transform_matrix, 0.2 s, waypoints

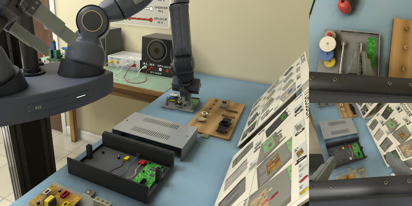R 415 -130 363, 24 70 -67, 95 -3 30, 110. L 253 543 31, -22 53 -82, 92 39 0, 3. Base. Camera 883 -364 454, -62 68 -38, 73 69 4
right matrix: -0.193 0.952 0.238 0.415 0.711 -0.032 0.703 -0.130 0.676 0.305 -0.670 0.363; gripper: 0.110
left matrix: -0.319 0.922 -0.218 0.253 0.757 0.386 0.527 0.543 0.571 0.003 -0.821 0.031; gripper: 0.003
base: 0.000 0.000 0.000

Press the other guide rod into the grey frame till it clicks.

right matrix: -0.194 0.952 0.239 0.416 0.710 -0.032 0.703 -0.130 0.677 0.306 -0.670 0.363
left matrix: -0.306 0.927 -0.217 0.254 0.756 0.375 0.537 0.543 0.579 0.000 -0.815 0.028; gripper: 0.000
